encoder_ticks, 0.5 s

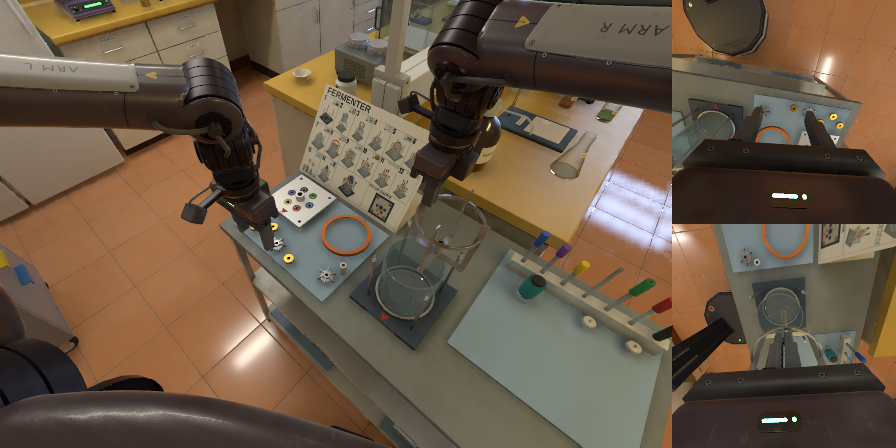R joints 118 5 -120 74 -72 34 94, 551 -24 344, 0 1 -100, 89 -45 0, 3. L joints 127 56 -133 117 -71 12 124, 428 278 272, 0 0 -100, 36 93 0, 61. Torso joints 825. Base. Camera 130 24 750, 60 18 -78, 29 -96 0
3393,2108,688,2894,1234,2434,3118,3,3492,2685,532,3374,1240,2189,3462,61,825,0,0,2048

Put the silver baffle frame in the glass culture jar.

3350,2046,682,2849,1262,2420,3136,0,3493,2685,533,3376,1240,2189,3463,61,824,0,0,2048
